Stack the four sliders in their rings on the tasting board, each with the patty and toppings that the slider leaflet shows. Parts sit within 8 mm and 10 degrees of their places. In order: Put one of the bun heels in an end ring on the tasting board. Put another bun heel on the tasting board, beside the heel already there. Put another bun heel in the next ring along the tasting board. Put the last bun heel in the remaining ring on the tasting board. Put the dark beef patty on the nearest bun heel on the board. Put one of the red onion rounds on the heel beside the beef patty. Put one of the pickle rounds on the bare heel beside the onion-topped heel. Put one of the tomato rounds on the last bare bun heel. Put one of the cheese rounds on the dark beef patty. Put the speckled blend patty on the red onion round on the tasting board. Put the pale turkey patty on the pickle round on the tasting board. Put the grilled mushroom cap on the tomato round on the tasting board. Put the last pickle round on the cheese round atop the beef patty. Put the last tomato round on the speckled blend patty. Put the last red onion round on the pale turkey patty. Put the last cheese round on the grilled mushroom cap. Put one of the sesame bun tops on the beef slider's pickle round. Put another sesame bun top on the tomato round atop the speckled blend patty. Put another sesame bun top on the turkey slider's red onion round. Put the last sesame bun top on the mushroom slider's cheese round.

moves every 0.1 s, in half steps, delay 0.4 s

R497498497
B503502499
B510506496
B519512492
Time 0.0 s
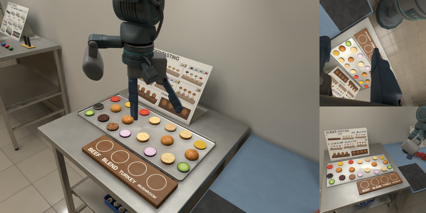C531 R494577366500600501401500490090e453467292

B528518489
B537524485
B545529482
B551532480
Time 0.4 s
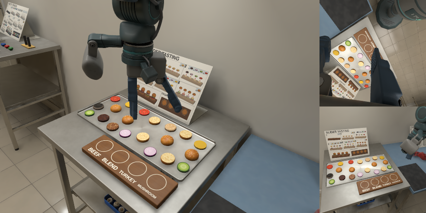C531 R492577369500600501400500491090e450467296

B555534478
B557535477
B558536477
B557536478
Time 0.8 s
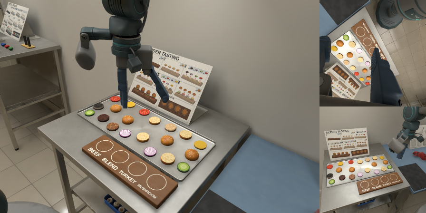C531 R482577385500600501400500496090e438467312

B554534479
B549530480
B542526483
B534522486
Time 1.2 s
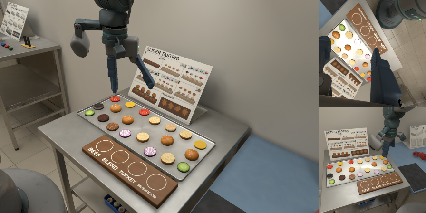C531 R473577406500600501400500503090e424467335

B525516490
B516510494
hold
hold
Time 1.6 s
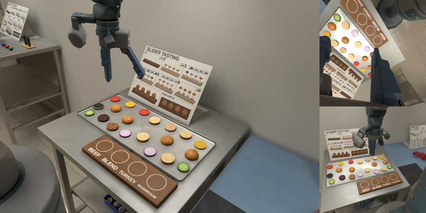C531 R467577419500600501400500507090e414467353

hold
R500498500
hold
hold
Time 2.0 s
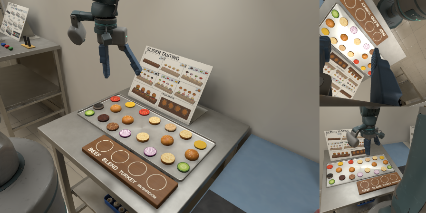C531 R466577422500600501400500509090e412467357

hold
hold
R497502497
R499514499e501516501
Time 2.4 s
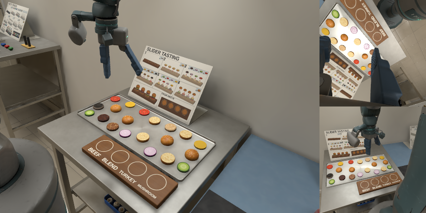C531 R466577422500600501400500509090e412467357

R499528499e501534501
R497542497e501544501
R497550497e504544504
R497550497e504544504
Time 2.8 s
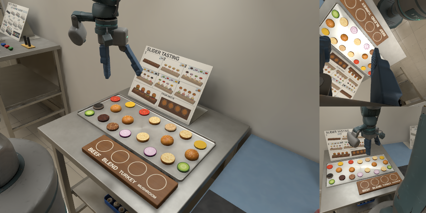C531 R467579422500600501400500509090e412468357

R497544497e501544501
R497540497e501544501
R499538499e500542500
R499540499e501542501
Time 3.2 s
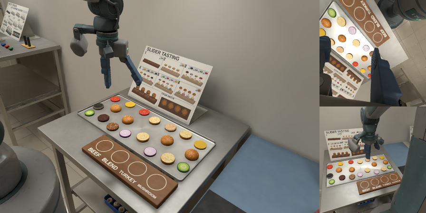C531 R467590422500600501400500509090e413478358

R499538499e501542501
R497538497e500542500
R496532499e499542499
R496520499e497536497
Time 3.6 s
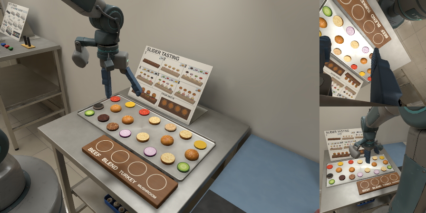C531 R467599422500600501400500509090e413487358

hold
hold
hold
hold
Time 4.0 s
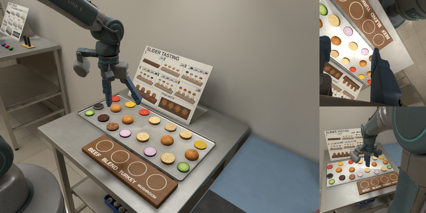C531 R466605422500600501400500509090e412495357

hold
R504506507
R513516518
R527532541500500503500
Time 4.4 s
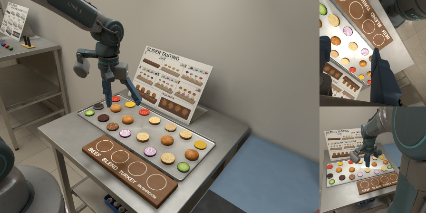C531 R466605422500600501400500509090e412495357

R538544558501500504474
R548556574501500504500
R551560579501500504500
R552562581501500504500
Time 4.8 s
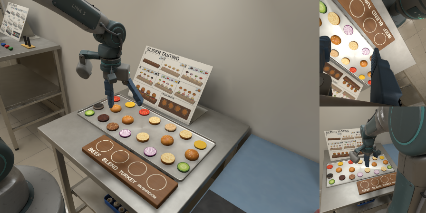C531 R470610428499600500400499509090e417497363

R553562582501500504500
R553562582
R552564584501500501500
R551564582503500503500
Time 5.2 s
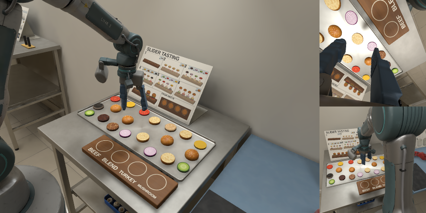C531 R480622443495600500401495509064e432506381

R549564578503500503500
R542558565503500503500
R532548550
R520534531503500500500
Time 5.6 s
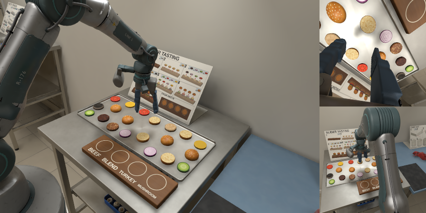C531 R492638463491600500401491509064e445521398

R508522517
R501510504
hold
R499496499
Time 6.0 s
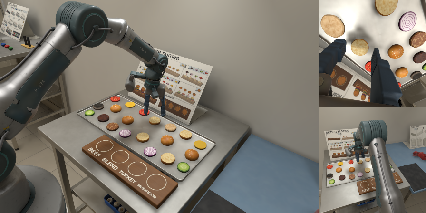C531 R499648473489599500401489509064e453535408

hold
R499498499
R499510499
R497522500
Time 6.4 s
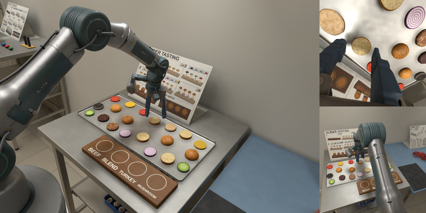C531 R499649473490599501401490509064e453536409

R496534499
R496538499
R497532500
R499518499500500500484
R500506497
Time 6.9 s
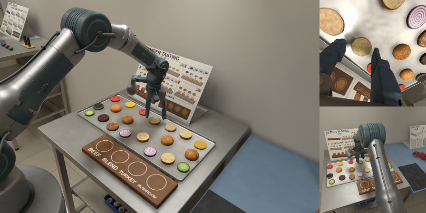C531 R499653474490599501401490509064e454538410

R501502496
hold
hold
R494502497500500503500
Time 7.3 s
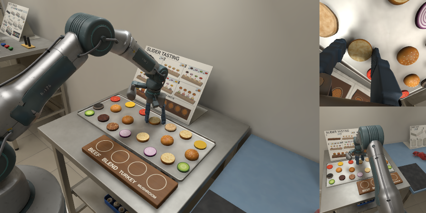C531 R499658474490599501401490509063e455540411

hold
R494502497500500503493
hold
hold
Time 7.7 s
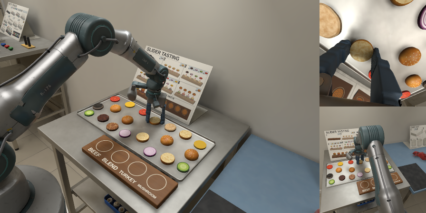C531 R500658474491600501401491509054e455540411

R494486497
R492470494
R480450480
R462440462
R437450439
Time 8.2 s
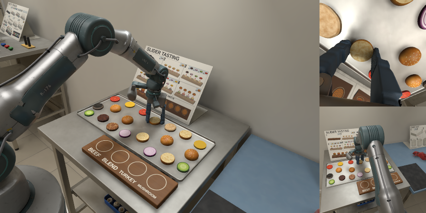C531 R500658474491600501401491509054e455540411

R418470420
R411488411
R410494409
R408496408
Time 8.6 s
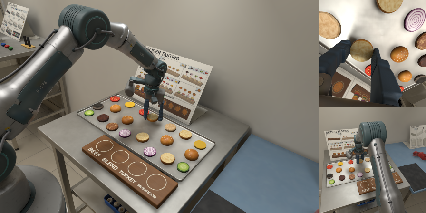C531 R494648468490600502401490509053e449528404

R408496408
R408496408
R411498413
R421502423
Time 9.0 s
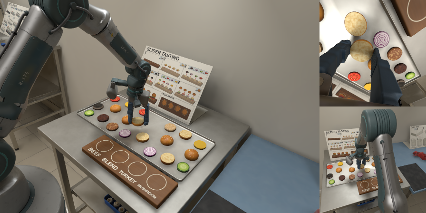C531 R476646450490600502401490509053e439514393

R437506436
R456510456
R475510474
R489506489
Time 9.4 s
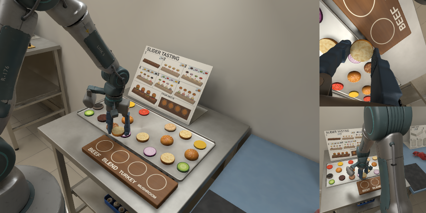C531 R458646431490600501401490509053e429505382

hold
hold
hold
hold
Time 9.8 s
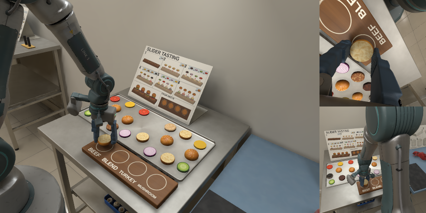C531 R450648423490599501401490509053e427504380

hold
R496496499
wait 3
R499510499
R499522499
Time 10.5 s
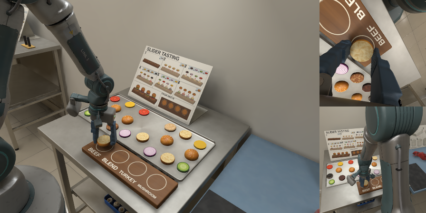C531 R450648423490599501401490509053e427504380

R499524499
R499516499500500500510
R496506499
hold
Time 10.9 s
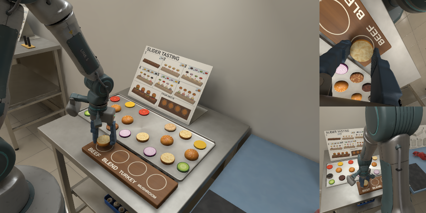C531 R450650423490599501401490509053e428505382

R496500499
hold
hold
hold
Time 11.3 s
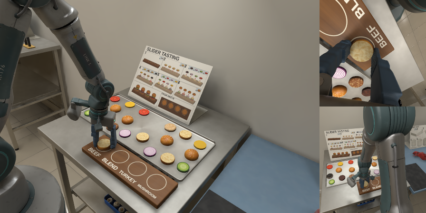C531 R450653423490599500401490509063e429506384

hold
R497484497
R500470500
R517458509
R541458519
R572470533
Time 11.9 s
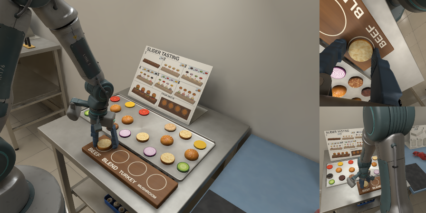C531 R450652423490599500401490509063e429506383

R595486544
R603496550
R602502549
R589506541
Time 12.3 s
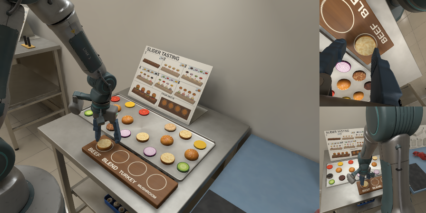C531 R456645426490599501401490509063e430505381

R572510533501500499500
R547512521
R523514511
R506508503
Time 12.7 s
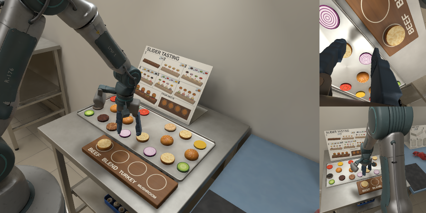C531 R479646438489599500401489509063e441513388

hold
hold
hold
R500510500
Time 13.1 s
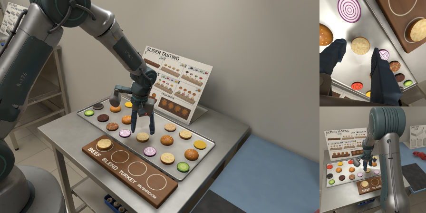C531 R486648441489599501401489509063e446517391

R500524500
R497534500
R496536499
R496530499
